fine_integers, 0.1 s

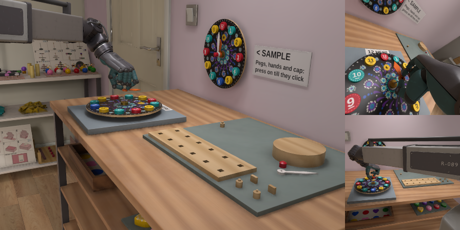R 682 328 91, 2 -4 -100, 54 -84 4, 0, tips 18 35 104, 19 60 105, 7 32 70, -8 29 65, -17 31 57. Base. Camera 137 -738 350, 55 79 -27, 82 -57 2
68162,32818,9110,29761,8714,99,0,1811,3461,10394,1909,6041,10465,683,3214,6992,-771,2856,6458,-1714,3104,5689,0,0,0

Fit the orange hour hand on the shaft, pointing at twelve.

68067,32828,8519,29389,8673,366,22,1823,4209,9927,2057,5110,9928,679,3213,6978,-786,2867,6353,-1667,3106,5728,15,-5,2
